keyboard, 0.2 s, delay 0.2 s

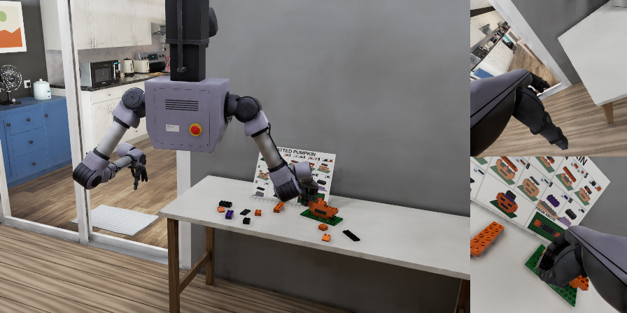R 369 839 1977, -1 100 0, 50 0 86, 25, tips 14 26 124, 22 67 125, 5 67 125, -12 41 58, -27 39 52. L -456 782 2015, 0 100 0, -18 0 -98, 96, tips 15 12 123, 26 -105 124, 5 -106 125, -16 -106 122, -40 -102 103. Base. Camera 929, 1 30 95, 100 -2 0

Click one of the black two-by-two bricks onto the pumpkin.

R> d17 r2 w6 e2 x15
